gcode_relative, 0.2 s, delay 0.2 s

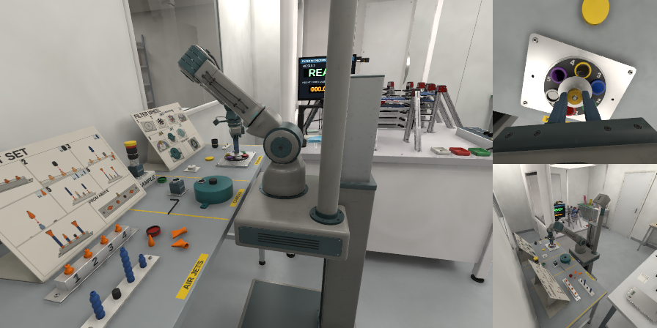R 337 -350 57, -1 -1 -100, 41 -91 0, 25. Base. Camera -36 757 420, 26 -90 -35, -96 -26 -5

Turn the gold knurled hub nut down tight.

G91 G1 X-0.2 Y-0.1 Z1.0 A0.0 B0.0 C-0.5 S0.5
